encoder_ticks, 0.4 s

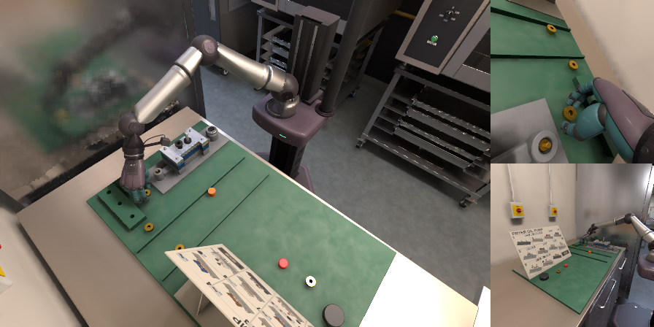R joints 40 60 47 62 -10 47 -54, 703 -101 29, 0 0 -100, 76 65 0, 30, tips 15 23 124, 24 67 126, 6 69 126, -10 40 66, -21 39 60. Torso joints 595. Base. Camera 849 449 817, -47 -38 -79, -65 76 2
2508,2726,2580,2756,1931,2584,1430,30,15,23,124,24,67,126,6,69,126,-10,40,66,-21,39,60,595,0,0,2048

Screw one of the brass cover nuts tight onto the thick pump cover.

2510,2729,2583,2756,1925,2581,1432,8,15,29,124,24,63,125,6,61,126,-10,41,66,-21,39,60,595,0,0,2048
